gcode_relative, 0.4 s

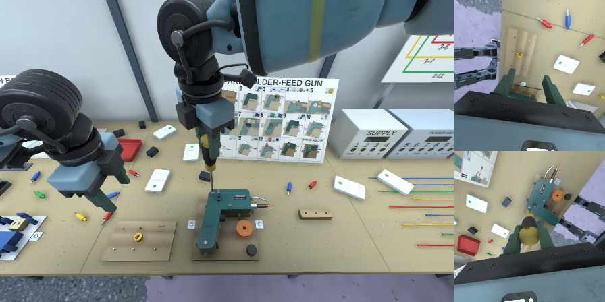R 464 38 244, 0 -1 -100, -78 -62 0, 31. L 397 236 177, -1 0 -100, 100 0 -1, 57. Base. Head 0 45. Camera 201 0 498, 71 0 -71, 0 -100 0

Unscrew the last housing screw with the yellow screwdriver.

T1 G91 G1 X0.4 Y-0.6 Z-9.2 A-0.2 B0.0 C17.0 S0.3
